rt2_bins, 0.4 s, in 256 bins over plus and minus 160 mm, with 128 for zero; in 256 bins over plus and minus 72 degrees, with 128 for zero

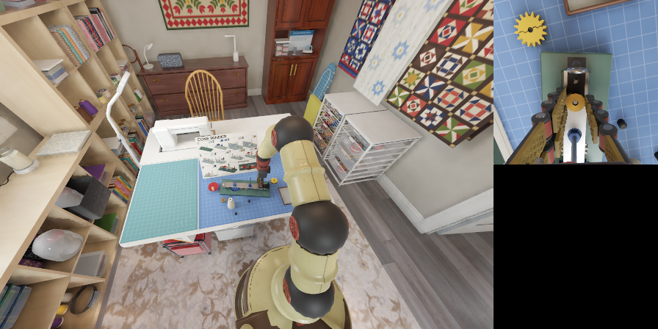R 596 -82 83, 0 0 -100, -96 27 0, 25. Camera 54 169 988, 61 -18 -77, -28 -96 0

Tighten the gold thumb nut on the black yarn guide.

0 129 128 129 128 128 125 225
